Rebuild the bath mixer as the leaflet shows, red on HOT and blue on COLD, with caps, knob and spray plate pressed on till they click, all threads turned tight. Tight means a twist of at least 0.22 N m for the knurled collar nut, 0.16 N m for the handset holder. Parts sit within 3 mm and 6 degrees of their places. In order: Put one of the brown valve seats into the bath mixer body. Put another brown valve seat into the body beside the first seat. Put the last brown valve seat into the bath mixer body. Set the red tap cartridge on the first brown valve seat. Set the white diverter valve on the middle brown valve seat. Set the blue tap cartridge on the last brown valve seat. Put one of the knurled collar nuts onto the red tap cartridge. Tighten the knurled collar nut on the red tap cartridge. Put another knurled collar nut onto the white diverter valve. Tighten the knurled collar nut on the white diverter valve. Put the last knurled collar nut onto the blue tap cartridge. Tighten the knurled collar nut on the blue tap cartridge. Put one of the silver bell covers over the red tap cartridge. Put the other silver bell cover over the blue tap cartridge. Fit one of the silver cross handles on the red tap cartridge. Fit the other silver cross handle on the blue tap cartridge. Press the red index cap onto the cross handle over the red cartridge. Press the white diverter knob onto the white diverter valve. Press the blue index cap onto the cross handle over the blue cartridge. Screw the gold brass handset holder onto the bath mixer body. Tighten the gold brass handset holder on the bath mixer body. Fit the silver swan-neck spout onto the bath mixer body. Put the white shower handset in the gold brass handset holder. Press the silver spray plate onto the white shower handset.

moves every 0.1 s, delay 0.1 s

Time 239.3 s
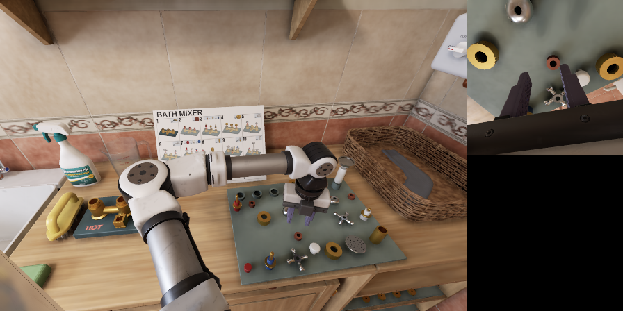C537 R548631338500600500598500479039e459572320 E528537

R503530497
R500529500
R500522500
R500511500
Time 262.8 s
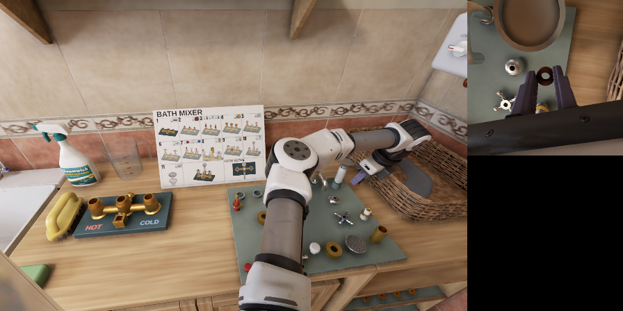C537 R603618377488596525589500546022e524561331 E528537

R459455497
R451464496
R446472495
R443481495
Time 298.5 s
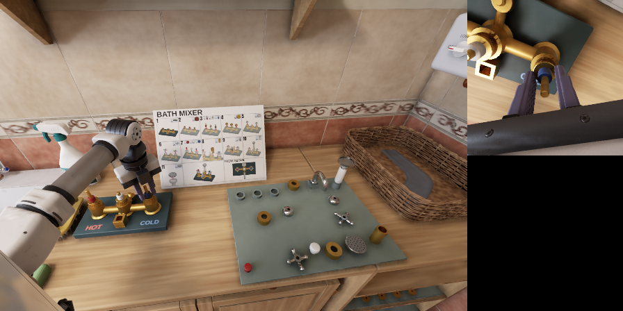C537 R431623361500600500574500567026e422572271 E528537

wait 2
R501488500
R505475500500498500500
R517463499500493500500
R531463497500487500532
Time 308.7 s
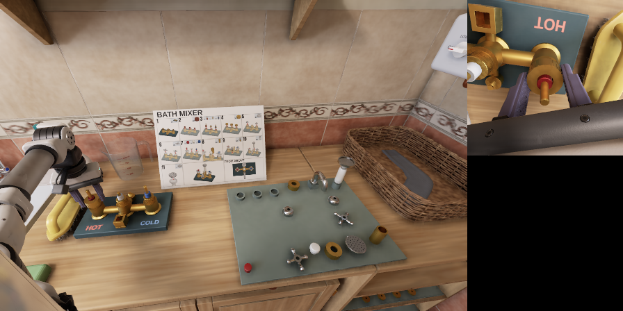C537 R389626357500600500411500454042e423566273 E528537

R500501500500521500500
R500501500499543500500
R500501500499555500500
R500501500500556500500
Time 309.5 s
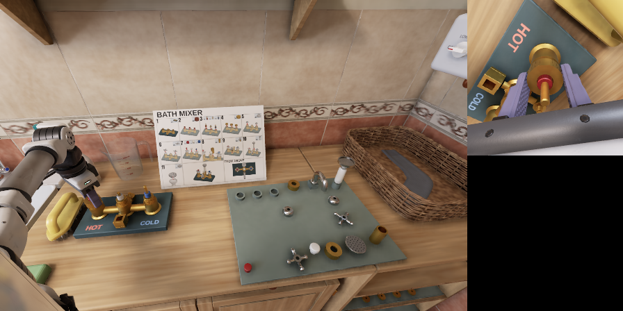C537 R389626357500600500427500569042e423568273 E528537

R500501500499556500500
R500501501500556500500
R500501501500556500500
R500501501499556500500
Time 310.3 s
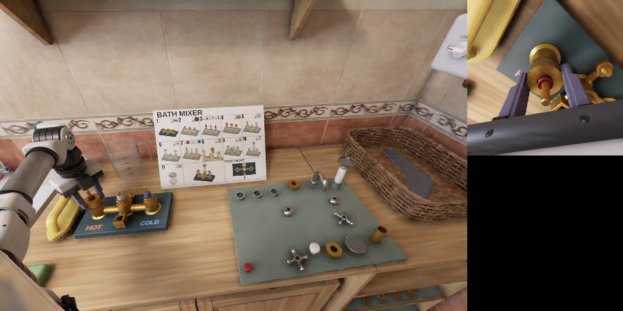C537 R389626357500600500567500575042e422570273 E528537

R500501501499534500508
R500501501500515500500
hold
hold
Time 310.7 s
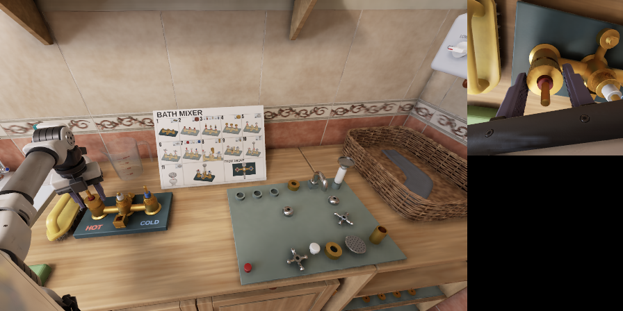C537 R389626357501600500586499550050e422571273 E528537

hold
hold
hold
R500500500500477500500
R500500500500454500500
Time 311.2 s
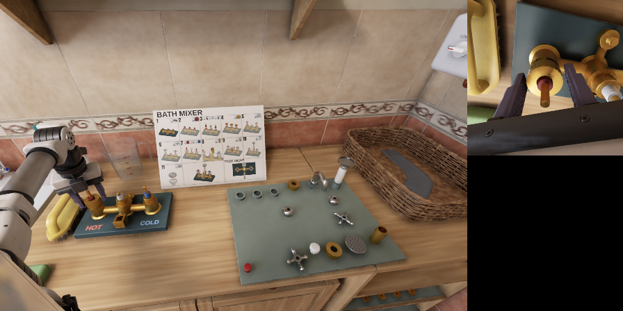C537 R389626357500600500581500559050e422570273 E528537

R500500500500441500500
R500500500500440500500
R500500500500440500500
R500500500500440500500
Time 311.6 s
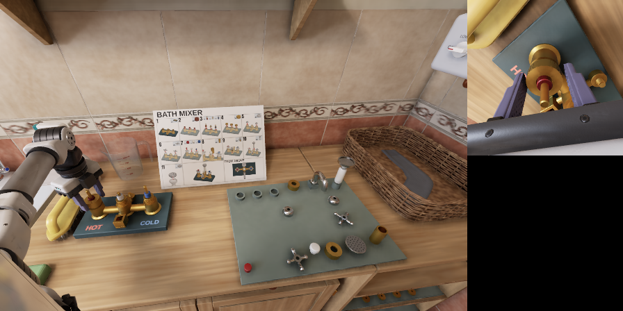C537 R389626357500600500502500600050e422569273 E528537

R500499500500440500500
R500500500500440500500
R500500500500440500500
R500500500500440500500
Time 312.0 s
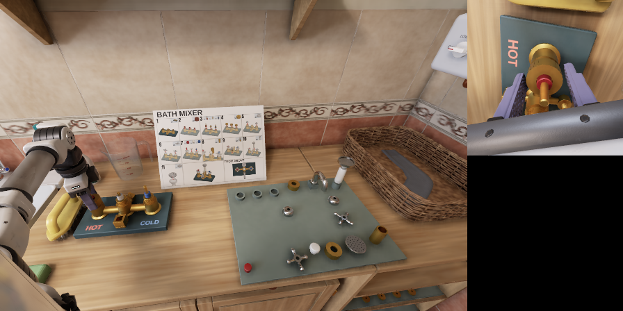C537 R389626357500600500435500576050e423568273 E528537

R500500500500440500500
R500500500500440501500
R500500500500440501500
R500500500501440500500
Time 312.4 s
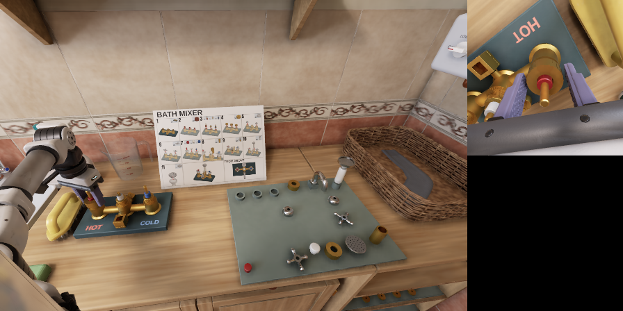C537 R389626357500600499400500504050e423567273 E528537

R500500500501440500500
R500500500500440500500
R500500500500440500500
R500500500500440500500
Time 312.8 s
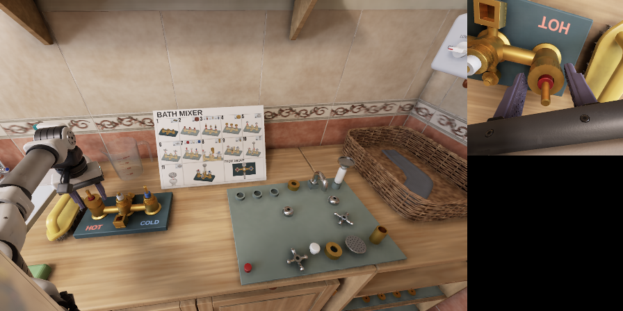C537 R389626357500600500429500429050e423565273 E528537

R500499500500440500500
R500499500500440500500
R500500500500440500500e501498499
R500500500500440501500
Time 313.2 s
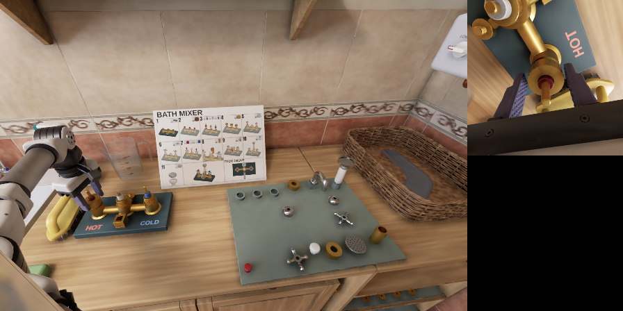C537 R389626357500600500504500400050e424564274 E528537

R500500500500440500500
R500500500500440500500
R500500500500440500500
R500500500500440501500
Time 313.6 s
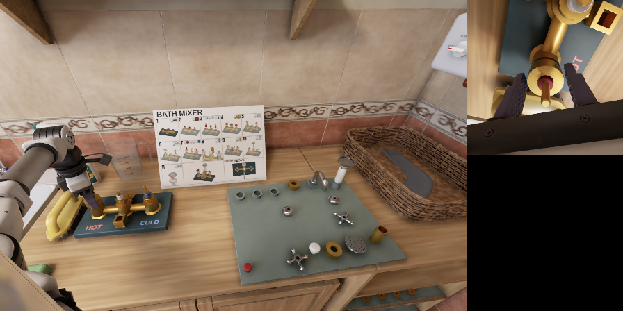C537 R389626357500600500577500436050e424562274 E528537

R500500500501440500500
R500500500501444500460
R500500500500463500460
R500500500500488500460
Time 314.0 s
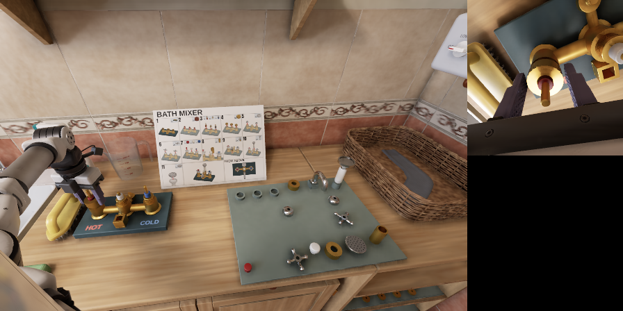C537 R389626357500600500600500502050e425560274 E528537

R500500500500521500500
R500500500500545500490
R500500500499557500490
R500500500499560500490
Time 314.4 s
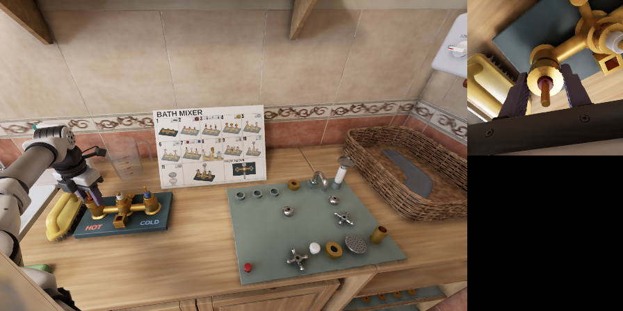C537 R389626357500600500590500456042e424561274 E528537

R500500500500560500500
R500500500500560499500
R500500500500560500500
R500500500500560500500
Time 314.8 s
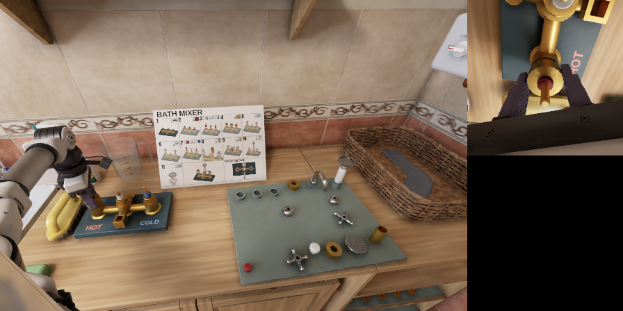C537 R389626357500600500529500404042e424563273 E528537

R499500500499560500500
R499500501499560500500
R499500501500560500500
R500500501500560500500
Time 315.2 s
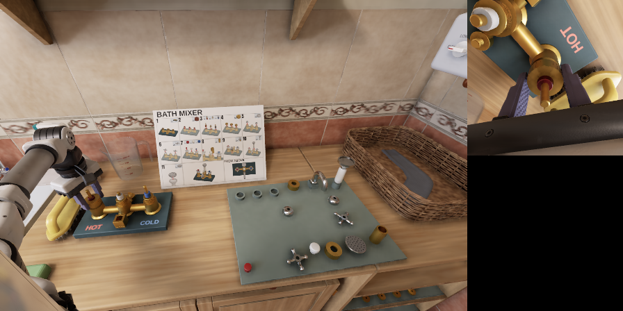C537 R389626357500600500449500414042e423565273 E528537

R500500501500560500500
R500500501500560500500
R500500501500560500500
R500500501500560500500
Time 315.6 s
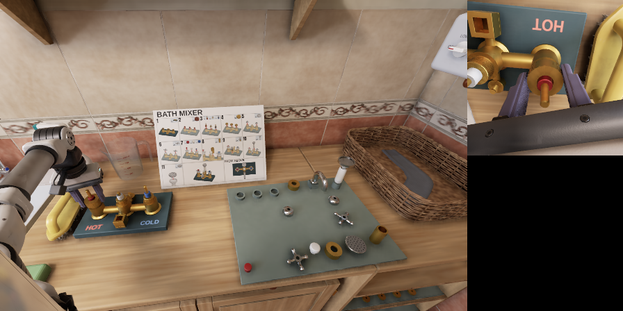C537 R389626357500600500401500489042e423566273 E528537

R500500501500560500500
R500500501500560500500
R500500501500560500500
R501500501500560500500
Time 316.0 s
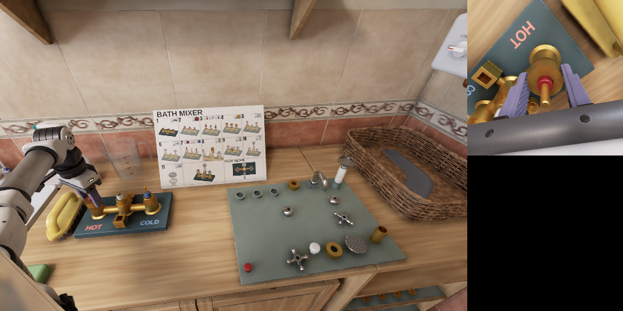C537 R389626357500600500418500558042e423568273 E528537

R501500501500561500500
R501499501500561500500
R501499501500560500500
R501499501500560500500
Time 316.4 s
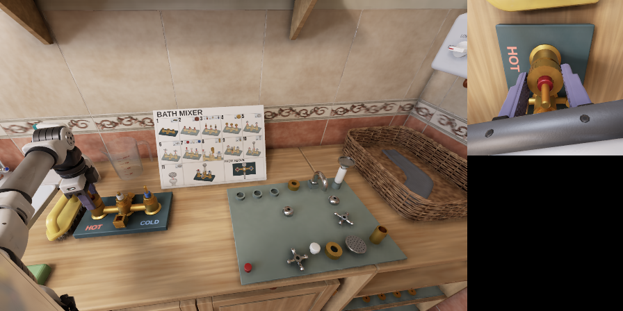C537 R389626357500600500488500599042e423569273 E528537

R501499501500560500500
R501499501500560500500
R501499500500560500500
R501499500500557500510
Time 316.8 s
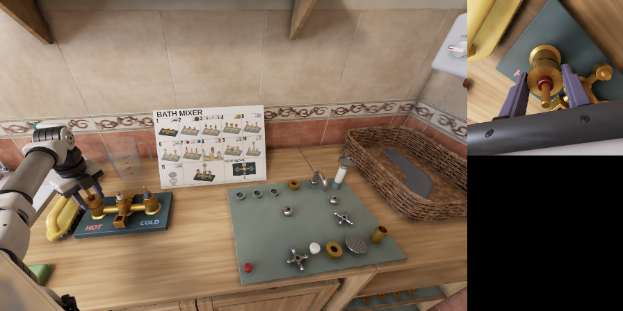C537 R389626357500600500564500576042e422570273 E528537

R501499500500537500508
R501499500500516500500
hold
hold
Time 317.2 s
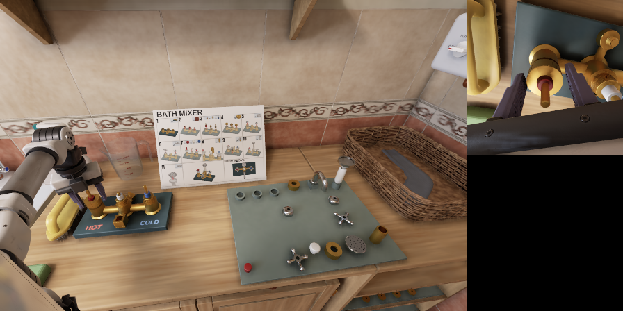C537 R389626357500600500586499551050e422570273 E528537

hold
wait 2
R500500500500477500500
R500500500500454500500
R500500500500441500500
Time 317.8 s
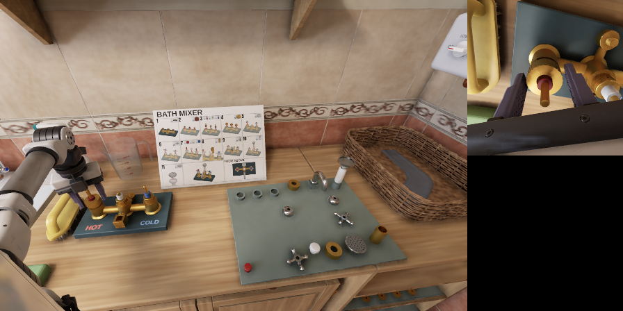C537 R389626357500600500575500566050e422570273 E528537

R500500500500440500500
R500500500500440500500
R500500500500440500500
R500500500500440500500
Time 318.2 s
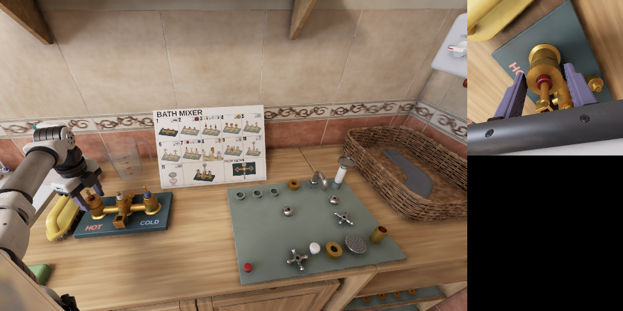C537 R389626357500600500502500600050e423569273 E528537

R500500500500440500500
R500500500500440500500
R500500500500440500500
R500500500500440500500
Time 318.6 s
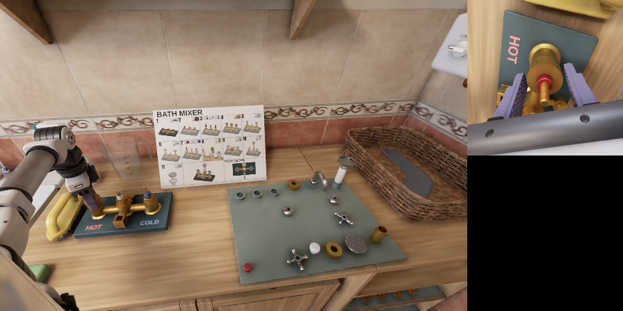C537 R389626357500600500428500569050e423568273 E528537

R500500500500440500500
R500500500500440500500
R500500500500440501500e500500499
R500500500500440501500
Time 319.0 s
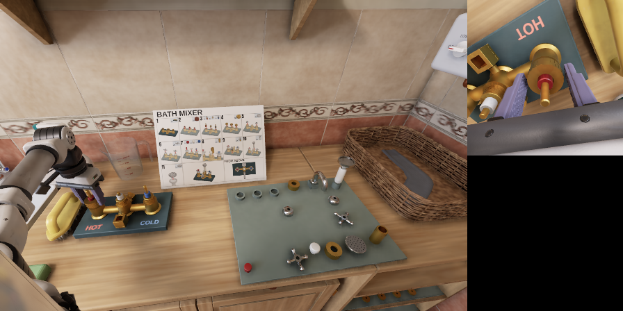C537 R389626357500600500401500483050e423567273 E528537

R500500500501440500500
R499500500501440500500
R499500500500440500500
R500500500500440500500
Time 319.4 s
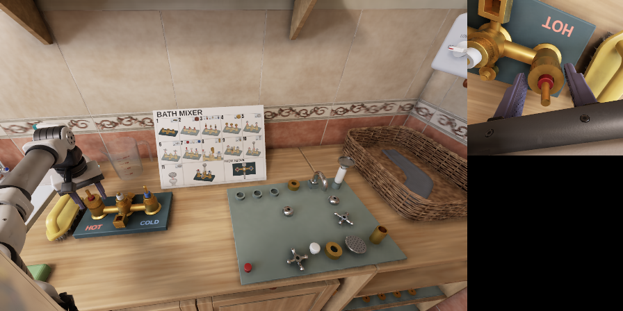C537 R389626357500600500437500422050e423566273 E528537

R501500500500440500500
R500499500500440500500
R500499500500440500500
R500500500500440500500
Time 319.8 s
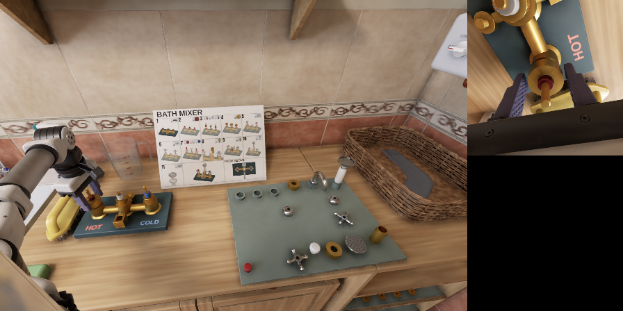C537 R389626357500600500515500401050e423564274 E528537

R500501500500440500500
R500500500500440500500
R500500500500440500500
R500499500500440501500
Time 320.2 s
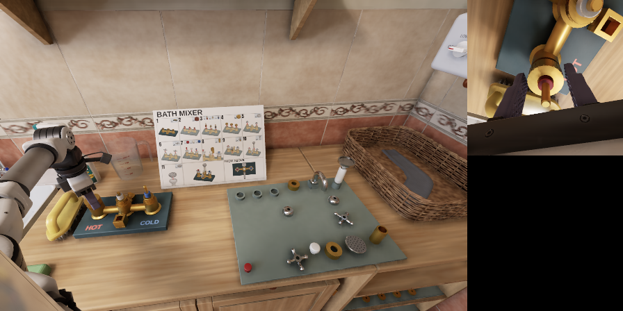C537 R389626357500600500583500444050e424562274 E528537

R500500500500444500460
R500500500500464500460
R500500500500489500460
R500500500500521500500
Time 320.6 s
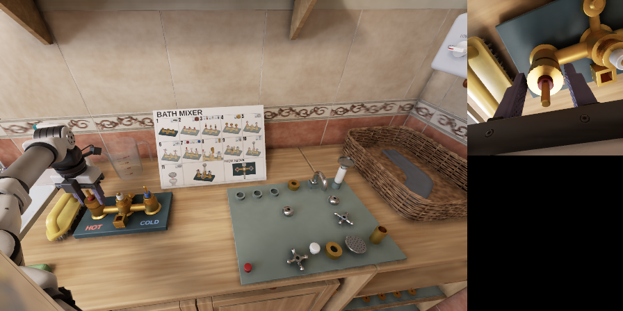C537 R389626357500600500600500503049e424560274 E528537

R500500500500544500460
R500500500500557500490
R500500500500560500490
R500500500500560500490
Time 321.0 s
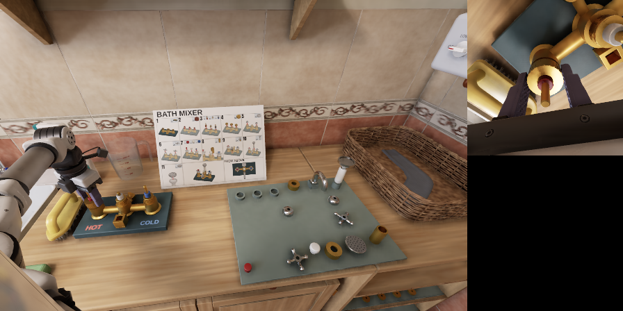C537 R389626357500600500579500438042e424562273 E528537

R500500500500560500500
R500500500500560500500
R500500500499560500500
R500500501499560500500
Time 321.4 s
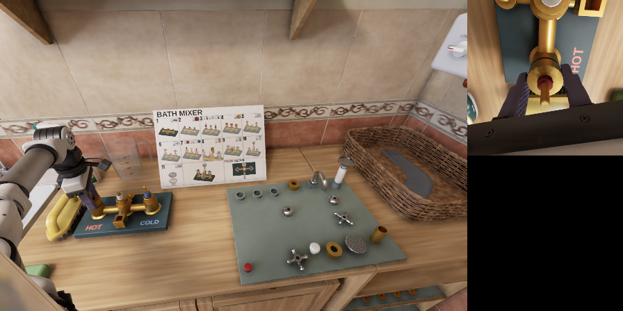C537 R389626357500600500518500402042e423564273 E528537

R500500501499560500500
R500499501499560500500
R500499501499560500500
R500499501500560500500
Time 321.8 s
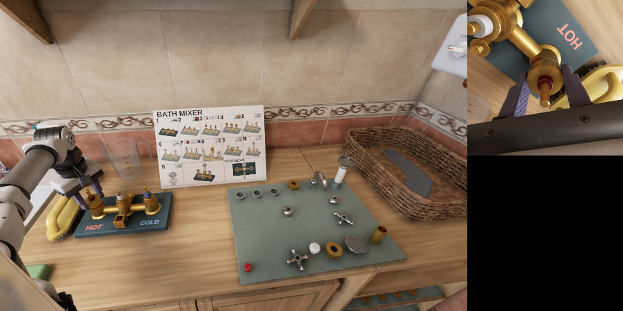C537 R389626357500600500440500420042e423566273 E528537

R500499501500560500500
R500499501500560500500
R500499501500560500500
R500499501500560500500
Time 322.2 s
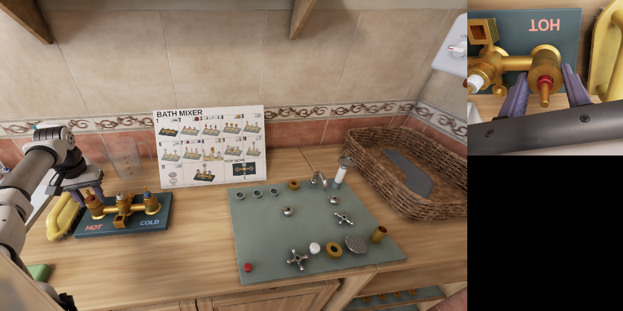C537 R389626357500600500401500490042e423567273 E528537

R500499501500560500500
R500499501500560500500
R501499501500560500500
R501499501500560500500
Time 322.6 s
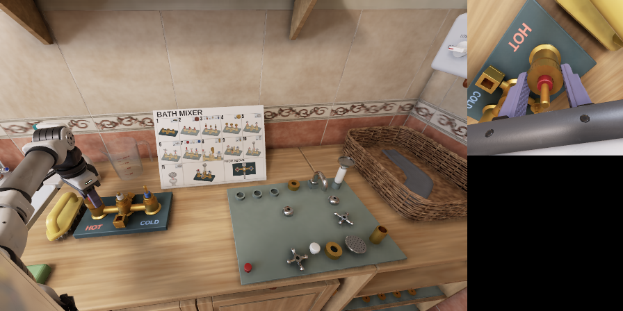C537 R389626357500600500425500566042e423568273 E528537

R501499501500561500500
R501499501500561500500
R501499501500560500500
R501499501500560500500
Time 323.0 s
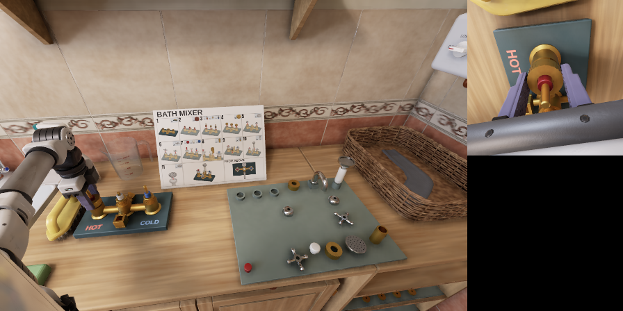C537 R389626357500600500498500600042e422569273 E528537

R501499501500560500500
R501499501499560500500
R501499500500556500510
R501499500500537500508
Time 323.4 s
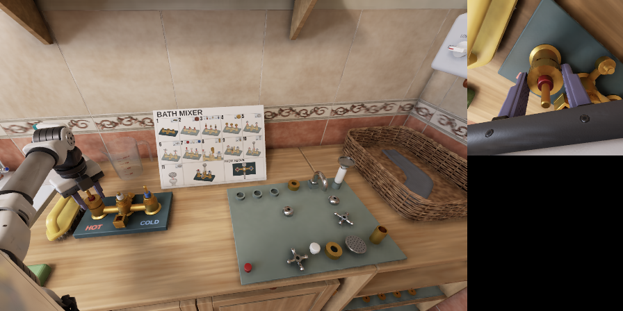C537 R389626357500600500572500569042e422570273 E528537

R501499500500516500500
hold
hold
hold
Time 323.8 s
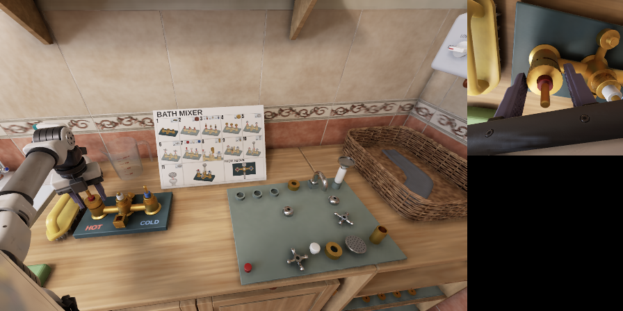C537 R389626357500600500586500551050e422570273 E528537

hold
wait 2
R500500500500478500500
R499500500500456500500
R500500500500444500500
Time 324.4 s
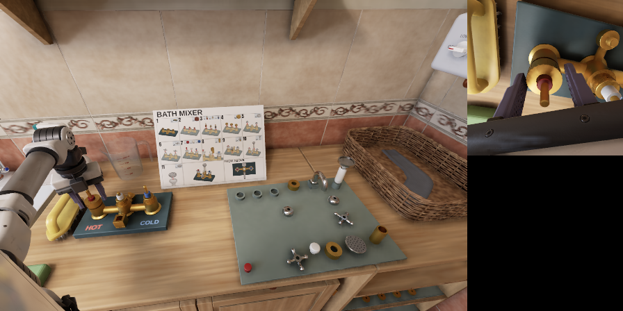C537 R389626357500600500569500573050e422570273 E528537

R500500500500443500500
R500500500500443500500
R499500500500442500500
R500500500500442500500
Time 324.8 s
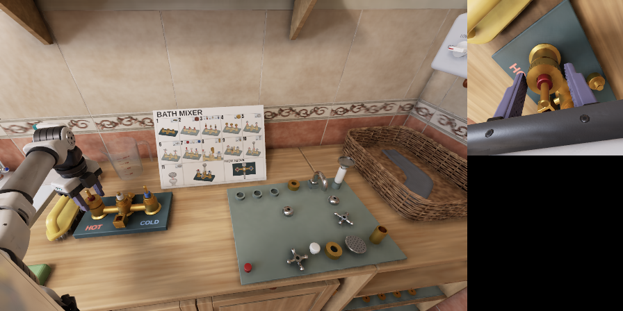C537 R389626357500600500507500600050e423569273 E528537

R500500500500443500500
R500500500500443500500
R500500500500443500500
R500500500500442500500
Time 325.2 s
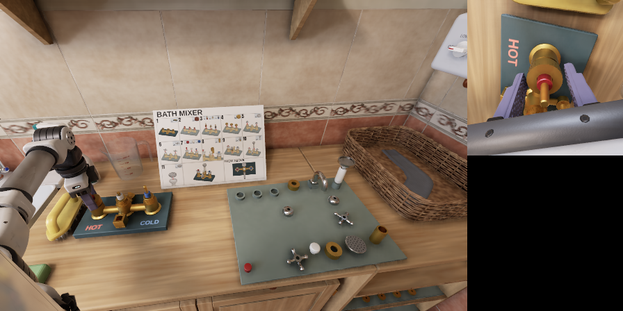C537 R389626357500600500434500575050e423568273 E528537

R500500500500442500500
R500499500500443501500
R500499500500443501500
R500500500501443500500
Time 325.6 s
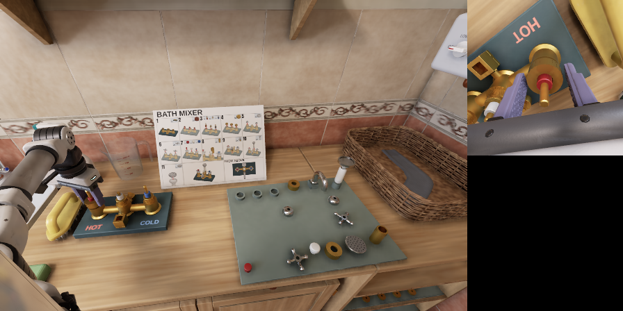C537 R389626357500600499400500496050e423567273 E528537

R500501500501442500500
R500500500500443500500e500501500
R500500500500443500500
R500500500500443500500
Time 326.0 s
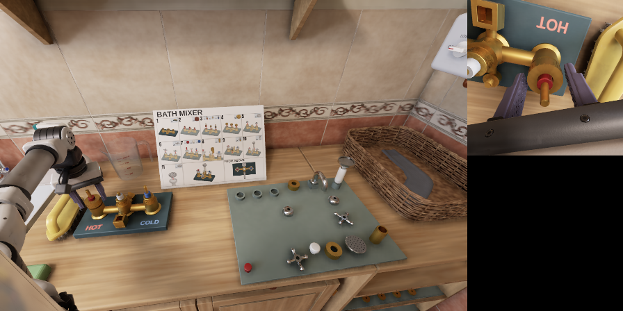C537 R389626357500600500433500426050e423567273 E528537

R500500500500442500500
R500500500500442500500
R500500500500443500500
R500499500500443501500
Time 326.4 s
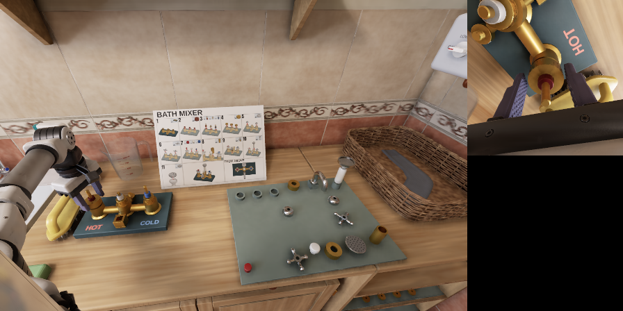C537 R389626357500600500496500400050e423565273 E528537

R500499500500443501500
R500500500500442500500
R500500500501442500500
R500500500501443500500
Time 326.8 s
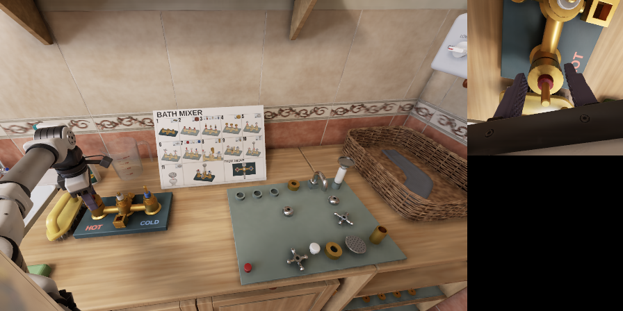C537 R389626357500600500569500427050e424563274 E528537

R500500500500447500460
R500500500500465500460
R500500500500489500460
R500500500500519500500
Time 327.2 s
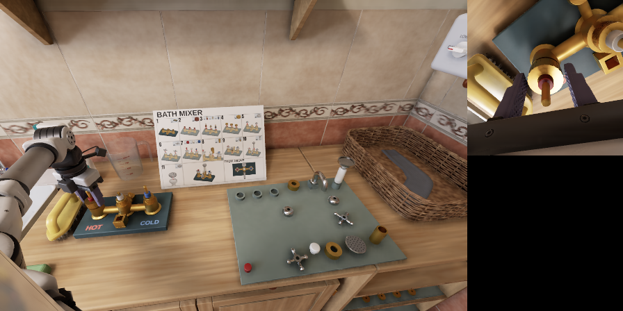C537 R389626357500600500598500479050e424562274 E528537

R500500500500542500460
R500500500500554500490
R500500500500557500490
R500500500499557500490
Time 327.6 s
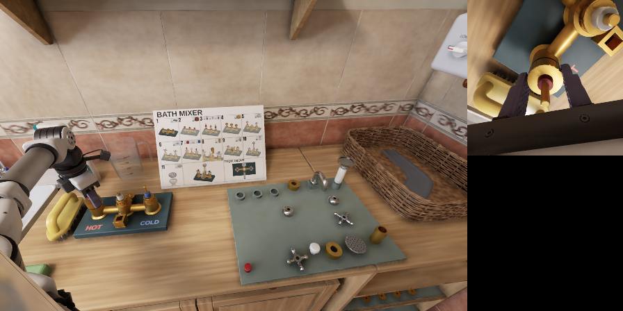C537 R389626357500600500571500430042e423563273 E528537

R500500500499557500500
R500500500499556500500
R500500500499556499500
R500500501499557500500
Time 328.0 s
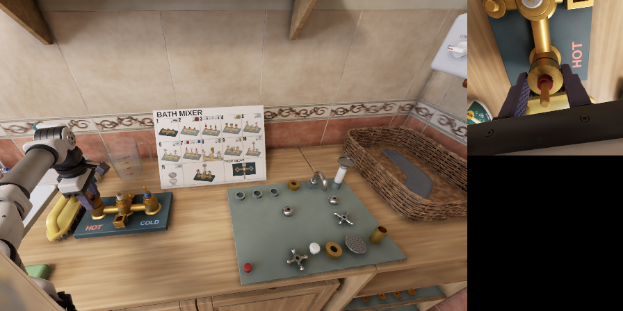C537 R389626357500600500502500400042e423565273 E528537

R500500501499557500500
R500500501499557500500
R500500501499556500500
R500500501500557500500
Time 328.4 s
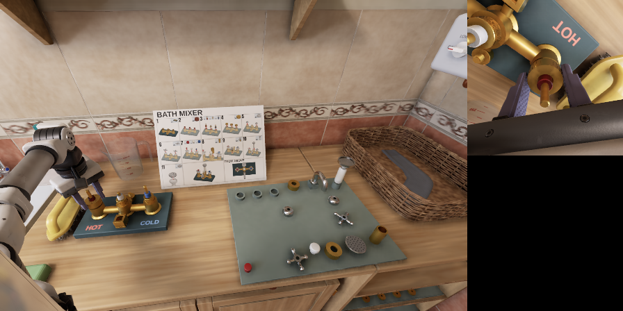C537 R389626357500600500431500428042e423566273 E528537

R500500501500557500500
R500500501500557500500
R500500501500556500500
R500500501500556500500
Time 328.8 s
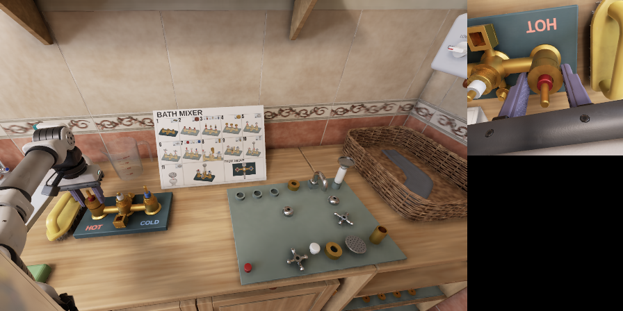C537 R389626357500600500400500498042e423568273 E528537

R500500501500557500500
R500500501500557500500
R501500501500557500500
R501500501500557500500
